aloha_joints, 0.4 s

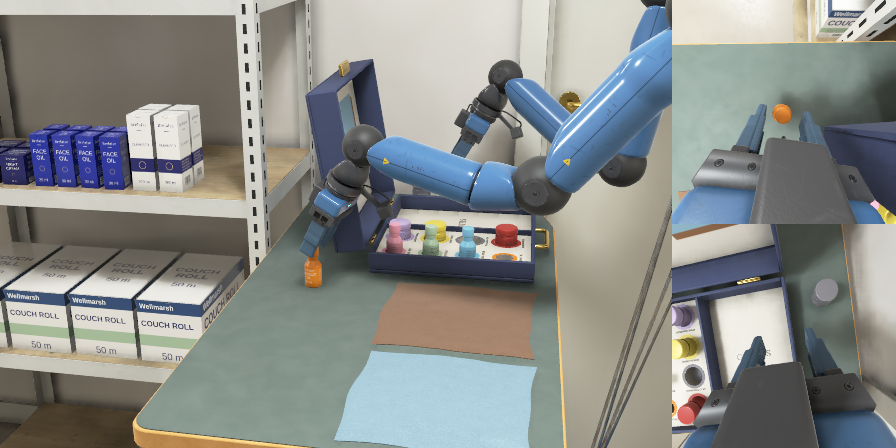R joints 29 3 121 15 -99 -25, 486 -376 134, 48 3 -88, 3 -100 -1, 58. L joints -13 31 73 0 -77 1, 701 77 87, 44 -9 -89, -21 -98 0, 49. Torso joints 717. Base. Camera 310 1544 661, 22 -92 -33, -97 -23 -2
[-0.222, 0.540, 1.266, -0.007, -1.336, 0.010, 0.52, 0.509, 0.060, 2.113, 0.263, -1.731, -0.432, 0.61, 0.717, 0.000, 0.000, 0.000]

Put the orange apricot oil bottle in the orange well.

[-0.220, 0.548, 1.229, -0.006, -1.309, 0.009, 0.47, 0.590, 0.188, 1.893, 0.257, -1.628, -0.464, 0.61, 0.717, 0.000, 0.000, 0.000]
